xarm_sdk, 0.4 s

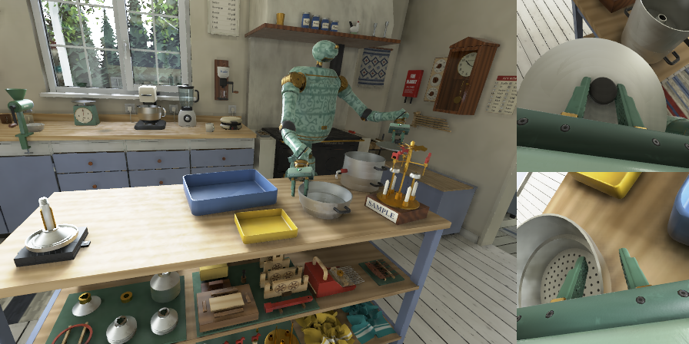R 522 -622 59, 49 -51 -70, -85 -46 -26, 46. L 543 209 215, 35 -67 -66, -89 -46 -1, 35. Base. Camera 1191 -1419 529, -72 60 -35, 62 78 5
right.set_servo_cartesian([522.5, -622.4, 59.1, -160.0, -41.4, -75.1])
right.set_gripper_position(352)
left.set_servo_cartesian([543.0, 208.6, 215.0, -179.4, -48.9, -63.0])
left.set_gripper_position(271)
base.move(0.0, 0.0, 0.0)

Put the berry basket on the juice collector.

right.set_servo_cartesian([522.9, -622.5, 58.6, -160.0, -41.4, -75.1])
right.set_gripper_position(0)
left.set_servo_cartesian([542.9, 208.5, 215.5, -179.4, -48.9, -63.0])
left.set_gripper_position(193)
base.move(0.0, -0.1, 0.0)
